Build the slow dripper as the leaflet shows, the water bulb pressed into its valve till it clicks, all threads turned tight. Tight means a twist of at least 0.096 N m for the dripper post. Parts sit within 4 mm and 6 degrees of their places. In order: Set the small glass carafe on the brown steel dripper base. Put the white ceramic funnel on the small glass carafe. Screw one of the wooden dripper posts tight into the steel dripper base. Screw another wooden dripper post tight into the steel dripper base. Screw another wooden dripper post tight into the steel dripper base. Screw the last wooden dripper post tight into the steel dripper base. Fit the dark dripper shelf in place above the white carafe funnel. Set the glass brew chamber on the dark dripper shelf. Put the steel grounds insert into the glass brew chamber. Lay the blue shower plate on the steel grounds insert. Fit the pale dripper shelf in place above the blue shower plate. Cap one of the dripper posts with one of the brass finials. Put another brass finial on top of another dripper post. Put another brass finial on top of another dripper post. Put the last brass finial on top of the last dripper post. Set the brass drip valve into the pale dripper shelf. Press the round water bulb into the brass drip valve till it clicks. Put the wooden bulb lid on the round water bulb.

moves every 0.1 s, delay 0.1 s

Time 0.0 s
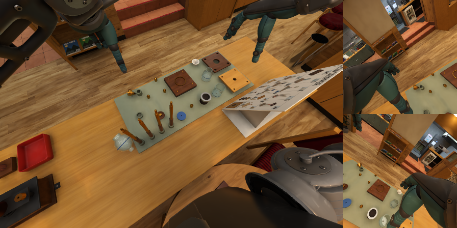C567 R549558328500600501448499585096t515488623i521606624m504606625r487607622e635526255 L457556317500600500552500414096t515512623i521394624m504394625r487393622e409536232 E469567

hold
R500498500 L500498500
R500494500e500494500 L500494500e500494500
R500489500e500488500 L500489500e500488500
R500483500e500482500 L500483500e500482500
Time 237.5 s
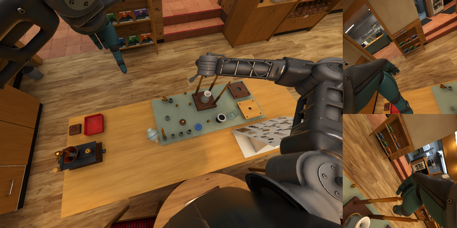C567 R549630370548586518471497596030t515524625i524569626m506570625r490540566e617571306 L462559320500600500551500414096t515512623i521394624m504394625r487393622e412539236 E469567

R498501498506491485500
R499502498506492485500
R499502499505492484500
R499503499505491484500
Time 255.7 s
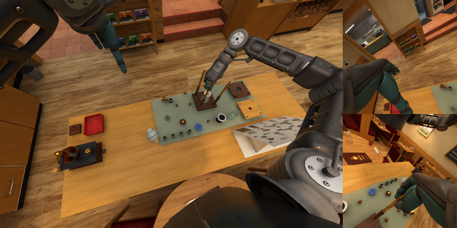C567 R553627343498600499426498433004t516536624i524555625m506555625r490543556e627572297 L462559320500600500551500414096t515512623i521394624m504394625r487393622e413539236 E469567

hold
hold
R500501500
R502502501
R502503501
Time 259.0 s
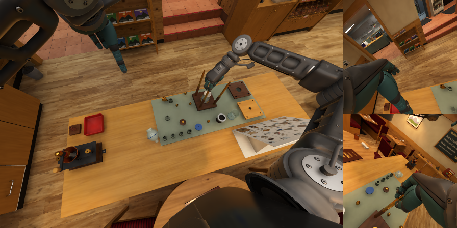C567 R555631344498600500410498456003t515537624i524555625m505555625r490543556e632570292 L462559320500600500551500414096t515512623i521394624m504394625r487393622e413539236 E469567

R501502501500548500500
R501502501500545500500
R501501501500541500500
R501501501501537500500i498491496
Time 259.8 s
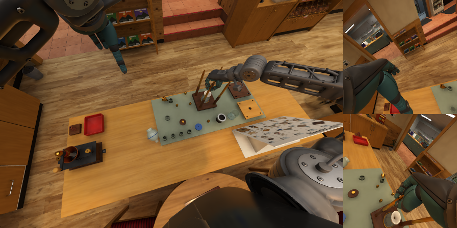C567 R555631344500600500427500568002t515537624i525555625m505554624r490543556e642561275 L462559320500600500551500414096t515512623i521394624m504394625r487393622e412539236 E469567

R501501501501537500500
R501501501501542500500
R501501501501547499500t503513496i497491497m500496499
R501501501501550499500
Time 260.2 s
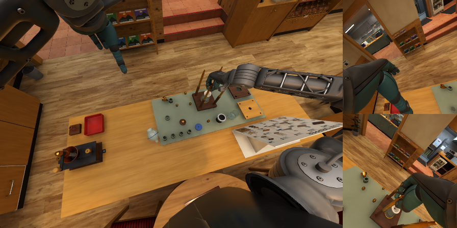C567 R555631344499600500473500596002t515537624i525555625m505554624r490543556e641563278 L462559320500600500551500414096t515512623i521394624m504394625r487393622e412539236 E469567

R502501501501552499500
R502501500500553499500
R501501500500551499500
R501501500500544499500
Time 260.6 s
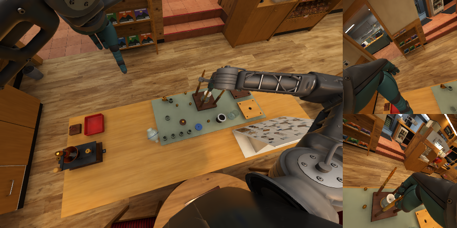C567 R555631344499600500544500590002t515536624i524555625m505553625r490543556e631572293 L461559320500600500551500414096t515512623i521394624m504394625r487393622e413539236 E469567

R501501500500537499500e473512523
R501502500500533499500e478501519
R501501500500529499500e481488517
R501501500500524499500e485480514
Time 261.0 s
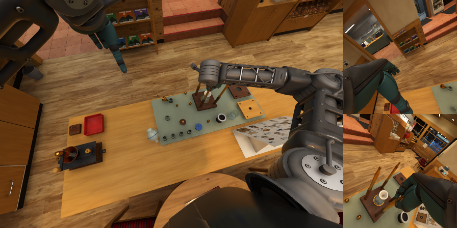C567 R554631344499600500586501552002t515536624i524555625m505553625r490543556e619577304 L462559320500600500551500414096t515512623i521394624m504394625r487393622e413539236 E469567

R502501500500522499500e485482512
R502501500500522499500e487485510
R501501500500519499500e489488508
R502501500500511500500
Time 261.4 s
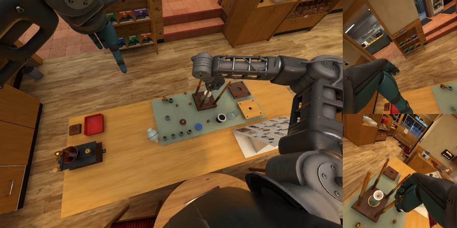C567 R554631344499600500598501521002t515536624i524554625m505553625r490543556e613570309 L461559320500600500551500414096t515512623i521394624m504394625r487393622e413539236 E469567

hold
hold
Rt503515494m501498498
R501500500
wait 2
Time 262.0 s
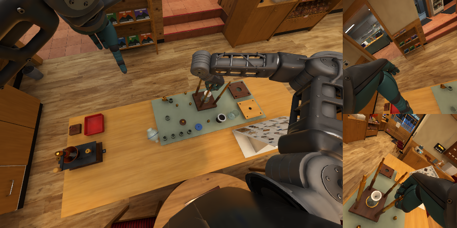C567 R554632344499600500599501511003t515537624i524555625m506554625r490543556e612569310 L462559320500600500551500414096t515512623i521394624m504394625r487393622e413539236 E469567

hold
R500500500
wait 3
R502500500t502511496i497491496m500497499
R502501500t501505499i499496499m500499500
Rt500499500i500501500m500501500
R501501500500497500500t500498500i500503500m500504500
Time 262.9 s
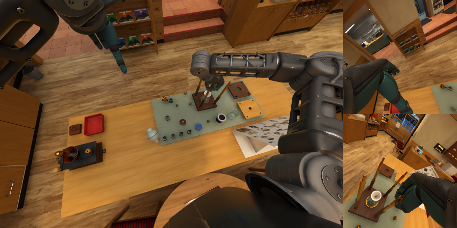C567 R554632343499600500599501511003t515536624i524555625m506553624r490543556e612569310 L462559320500600500551500414096t515512623i521394624m504394625r487393622e413539236 E469567

R501500500500478500500t500497500i500505500m500506500
R500500500499457500500t500494500i500509500m500510500r500499504
R500499499500446500500t500494500i500507500m500507501r500497506
R501500499500444500500t500498500i500504500r500497507
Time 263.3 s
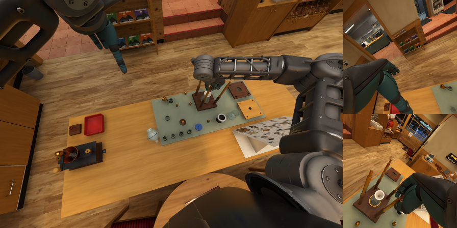C567 R555632344499600500591501541014t515531624i524561625m506560625r490543557e616569307 L462559320500600500551500414096t515512623i521394624m504394625r487393622e413539236 E469567

R501500499500444500500r500499505
R501500500500444500500r500500504
R501499500500445501500
R501500500500447501500
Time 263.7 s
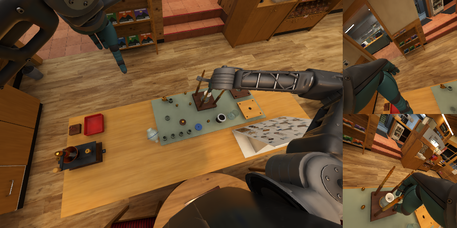C567 R555632343500600500532500595020t515529624i524565625m506564625r490540564e633569291 L462559320500600500551500414096t515512623i521394624m504394625r487393622e412539236 E469567

R500500501500451501500r500500501
R500500501499454501500
R500500501499458501500e508489483 Le500500500
R501500501500462502500
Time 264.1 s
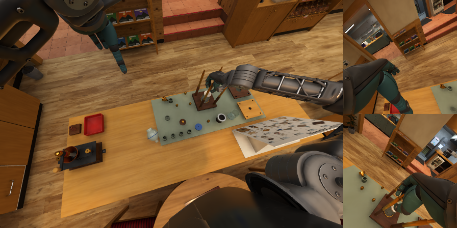C567 R555632343500600500461500592020t515529624i524565625m506564625r490540566e642568276 L462559320500600500551500414096t515512623i521394624m504394625r487393622e412539236 E469567

R501500502500464501500
R500499502500465501500
R499500501500464501500
R499499501500464501500
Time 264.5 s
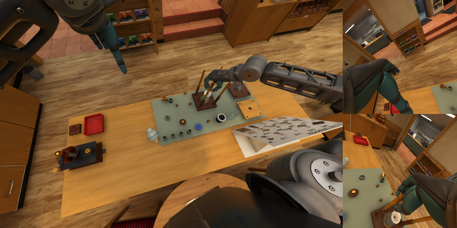C567 R555631344499600500419499559020t515529624i524565625m506564625r490540566e643565274 L462559320500600500551500414096t515512623i521394624m504394625r487393622e412539236 E469567

R499499501500463500500
R499500500500457500500
R499500500500450500500
R499499501500446501500
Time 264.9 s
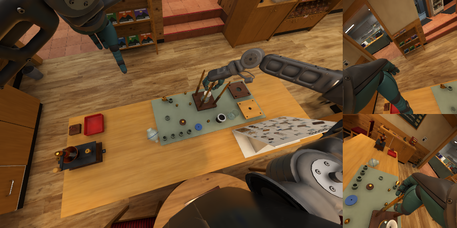C567 R555631344499600500400499507020t515529624i524565625m506564625r490540566e639567282 L462559320500600500551500414096t515512623i521394624m504394625r487393622e412539236 E469567

R499500501500444500500
R499501500500444500500
R499501500500446500500
R499500500500464499500
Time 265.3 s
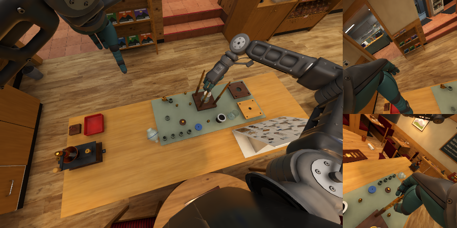C567 R555631345498600500425499433020t515529624i524565625m506564625r490540566e627571297 L462559320500600500551500414096t515512623i521394624m504394625r487393622e412539236 E469567

R500500500
R502501500500498499500
R501501500
hold
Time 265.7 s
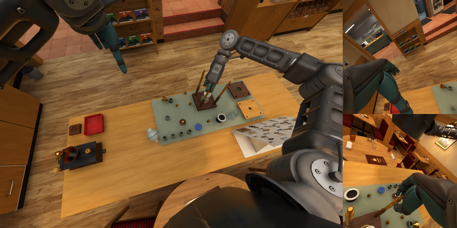C567 R554631345499600500450499413020t515529624i524565625m506564625r490540566e621573303 L462559320500600500551500414096t515512623i521394624m504394625r487393622e413539236 E469567

hold
hold
Rt500504500i499495500m500495500
R500499500
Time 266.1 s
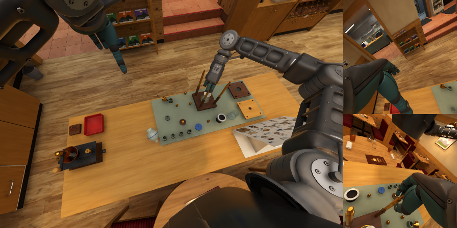C567 R554631345499600500450499413020t515529624i524565625m506564625r490540566e621573303 L462559320500600500551500414096t515512623i521394624m504394625r487393622e412539236 E469567

Rt500504500i500495500m500495500
Rt500504500i500495500m500495500
Ri500495500m500495500
Rt500504500i500494500m500494500
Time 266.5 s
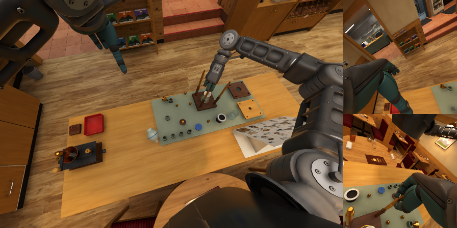C567 R554631344499600500450499413008t515535624i524558626m506557626r490540566e621573303 L462559320500600500551500414096t515512623i521394624m504394625r487393622e412539236 E469567

Rt500501499i500498499m500498499
Rt501508498i499496498m500497498r500500498
Rt501514495i498494497m500495496r500500497
R501500500500503500500t502515495i498492497m500493496r500500497
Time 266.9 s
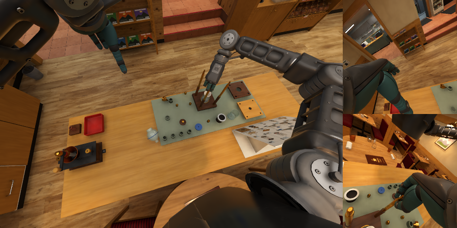C567 R554631344499600500450499414005t515536624i524557625m506555625r490540565e621573303 L462559320500600500551500414096t515512623i521394624m504394625r487393622e412539236 E469567

R501500500500522499500t502515495i498491497m499492496r500500497
R501500500500543499500r500500497
R501500499501554500500r500500497
R501500499501556500500r500500497
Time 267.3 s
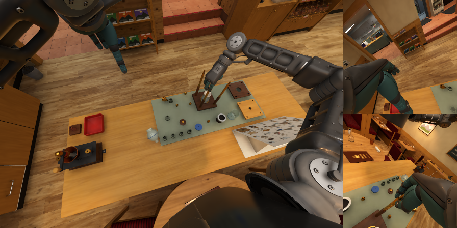C567 R555631345500600500419500441003t515537624i524556626m506554625r490540561e627571298 L462559320500600500551500414096t515512623i521394624m504394625r487393622e413539236 E469567

R501500499500555500500
R501500499500554501500m500494497r500501497e525490464
R501500499501548501500
R501500499501541501500
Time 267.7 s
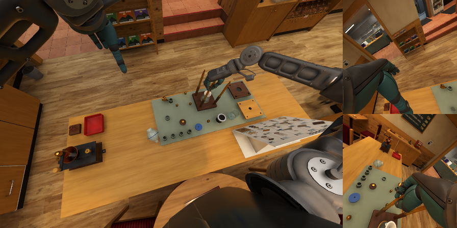C567 R555631344500600500401500515002t515538624i524557626m505554625r490541557e639567282 L462559320500600500551500414096t515512623i521394624m504394625r487393622e413539236 E469567

R500500499500537500500i498490496m500495498r500501499e509495484
R500500499500536500500
R500500499501535500500
R500500499500535500500r500501499
